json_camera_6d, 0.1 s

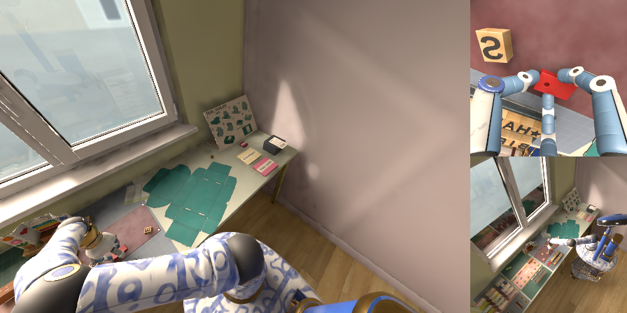R -506 411 664, 0 72 69, 70 -49 52, 29, tips 0 -22 145, 20 10 145, -21 11 145. Base. Head -46 44. Camera 1536, 0 -72 -69
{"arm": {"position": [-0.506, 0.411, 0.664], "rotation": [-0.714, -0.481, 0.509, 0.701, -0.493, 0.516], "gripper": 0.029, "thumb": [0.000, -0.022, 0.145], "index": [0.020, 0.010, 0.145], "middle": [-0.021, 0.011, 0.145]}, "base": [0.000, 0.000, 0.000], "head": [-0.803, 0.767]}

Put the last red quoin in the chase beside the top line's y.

{"arm": {"position": [-0.506, 0.408, 0.661], "rotation": [-0.714, -0.482, 0.509, 0.701, -0.493, 0.516], "gripper": 0.014, "thumb": [0.000, -0.012, 0.141], "index": [0.006, 0.003, 0.139], "middle": [-0.005, 0.003, 0.138]}, "base": [0.000, 0.000, 0.000], "head": [-0.802, 0.767]}
